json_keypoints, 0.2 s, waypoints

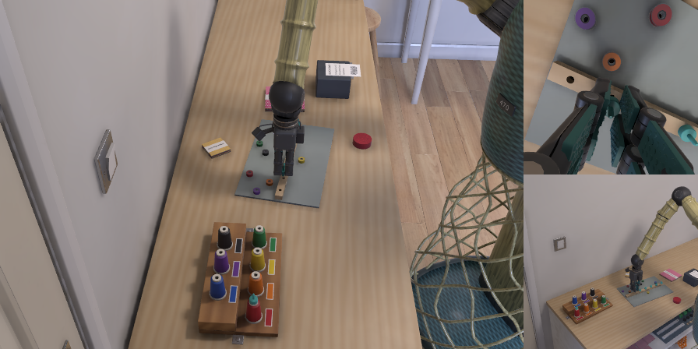R 648 -235 62, 1 0 -100, -36 -93 0, 13. Base. Camera 1066 863 1080, -23 -71 -67, -95 31 0
{"arm": {"points": [647.6, -235.0, 181.7, 654.2, -219.9, 61.7, 642.5, -250.4, 61.7]}, "base": [0.0, 0.0, 0.000]}

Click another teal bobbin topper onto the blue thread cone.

{"arm": {"points": [660.6, -217.4, 215.4, 664.9, -208.4, 95.4, 657.7, -227.1, 95.4]}, "base": [-0.1, 0.0, 0.000]}
